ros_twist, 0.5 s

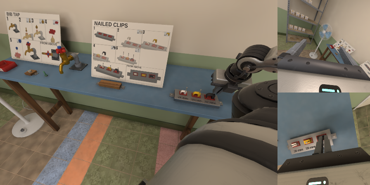R 171 -558 69, 20 -30 -93, -83 -55 0, 5. L 326 500 424, 99 9 -7, 10 -97 23, 110. Head -40 44. Camera 102 -52 430, 55 -46 -70, -64 -77 0

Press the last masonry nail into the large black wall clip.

right_twist: {linear: {x: 0.000, y: 0.001, z: -0.023}, angular: {x: 0.00, y: 0.00, z: 0.00}}
right_gripper: {position: 0.000}
left_twist: {linear: {x: 0.000, y: 0.000, z: 0.000}, angular: {x: 0.00, y: 0.00, z: 0.00}}
left_gripper: {position: 0.110}
head: {pan: 0.00, tilt: 0.00}
